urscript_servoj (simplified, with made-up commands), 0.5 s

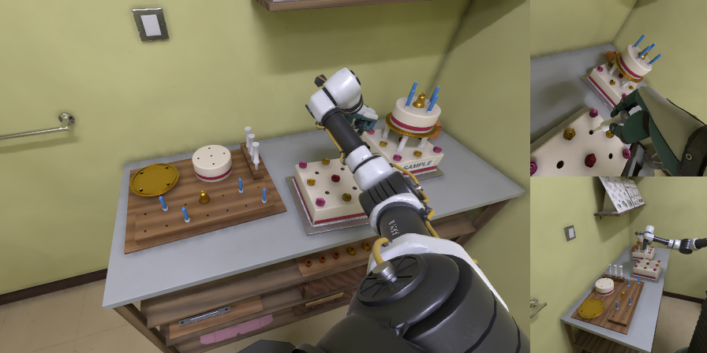R joints 29 53 69 7 -96 74, 385 -715 243, -1 -4 -100, -16 -99 4, 9, tips 16 33 124, 24 56 126, 7 57 125, -10 43 56, -22 42 51. Torso joints 451. Base. Head -41 44. Camera 53 -61 717, 54 -47 -70, -66 -76 0
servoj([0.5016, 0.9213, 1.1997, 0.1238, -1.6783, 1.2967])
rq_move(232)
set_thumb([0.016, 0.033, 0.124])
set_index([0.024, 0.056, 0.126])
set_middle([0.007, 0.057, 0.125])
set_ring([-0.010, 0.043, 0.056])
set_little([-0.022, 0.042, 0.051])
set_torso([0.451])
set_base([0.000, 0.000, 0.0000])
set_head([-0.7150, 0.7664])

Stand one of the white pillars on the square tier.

servoj([0.4826, 0.9176, 1.2049, 0.1306, -1.6701, 1.3108])
rq_move(255)
set_thumb([0.019, 0.057, 0.115])
set_index([0.021, 0.042, 0.120])
set_middle([0.006, 0.046, 0.119])
set_ring([-0.011, 0.043, 0.056])
set_little([-0.021, 0.042, 0.051])
set_base([0.000, 0.000, -0.0006])
set_head([-0.7139, 0.7660])
